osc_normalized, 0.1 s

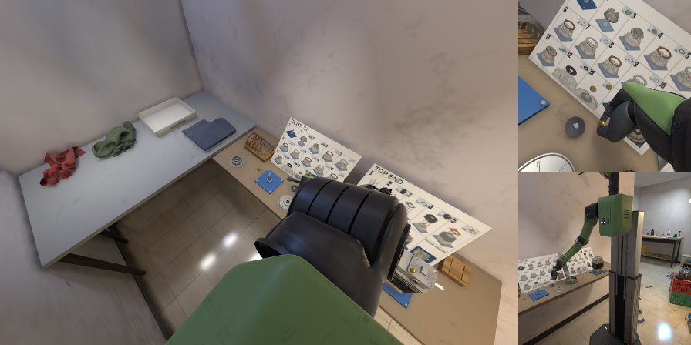R 239 -584 64, 6 -2 -100, 15 -99 3, 2, tips 15 34 124, 16 57 125, 6 45 63, -10 42 56. Base. Head -49 54. Camera 98 -55 875, 38 -44 -81, -75 -66 0

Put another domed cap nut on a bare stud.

[0.117, 0.056, 0.088, 0.012, -0.055, 0.084, 0.99, 0.000, 0.000, 0.000, 0.000, 0.000, 0.000, 0.000, 0.000, 0.000, 0.000, 0.000, 0.000, 0.000, 0.000, 0.000, 0.000, 0.000]
